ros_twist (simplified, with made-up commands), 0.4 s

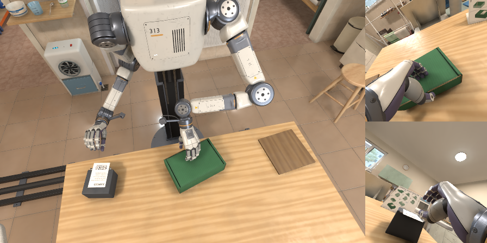R 299 -386 928, 94 -5 -33, 32 -12 94, 31, tips 15 24 124, 21 70 125, 4 70 125, -12 70 122, -27 73 109. L 385 -6 889, 7 -19 -98, -96 -28 -1, 52, tips 15 -13 124, 21 -80 125, 4 -80 125, -12 -81 121, -28 -83 109. Base. Camera 804 -64 1762, -56 8 -82, 19 98 -4

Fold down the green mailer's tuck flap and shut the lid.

right_twist: {linear: {x: 0.013, y: 0.007, z: -0.067}, angular: {x: -0.08, y: 0.62, z: -0.17}}
right_gripper: {position: 0.031}
right_thumb: {thumb_x: 0.000, thumb_y: 0.000, thumb_z: 0.000}
right_index: {index_x: 0.000, index_y: 0.000, index_z: 0.000}
right_middle: {middle_x: 0.000, middle_y: 0.000, middle_z: 0.000}
right_ring: {ring_x: 0.000, ring_y: 0.000, ring_z: 0.000}
right_little: {little_x: 0.000, little_y: 0.000, little_z: 0.000}
left_twist: {linear: {x: 0.000, y: 0.000, z: 0.000}, angular: {x: 0.00, y: 0.00, z: 0.00}}
left_gripper: {position: 0.053}
left_thumb: {thumb_x: 0.000, thumb_y: 0.000, thumb_z: 0.000}
left_index: {index_x: 0.000, index_y: 0.000, index_z: 0.000}
left_middle: {middle_x: -0.002, middle_y: -0.003, middle_z: 0.000}
left_ring: {ring_x: 0.000, ring_y: -0.003, ring_z: 0.002}
left_little: {little_x: 0.000, little_y: 0.000, little_z: 0.000}
cmd_vel: {linear: {x: 0.000, y: 0.000}, angular: {z: 0.000}}
